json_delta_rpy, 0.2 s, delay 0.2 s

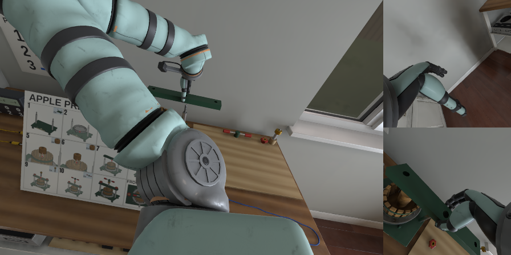R 113 -618 1060, -1 0 -100, -1 -100 0, 33, tips 13 16 105, 18 61 105, 4 62 106. L 396 396 1072, 0 0 -100, -100 0 0, 81, tips 13 10 103, 18 -89 104, 3 -89 105. Base. Head -85 38. Camera 87 -86 1344, -3 -79 -62, -98 -9 17

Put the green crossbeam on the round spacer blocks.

{"right": {"position": {"x": 42.1, "y": -15.7, "z": -6.6}, "grip": 0.23}}
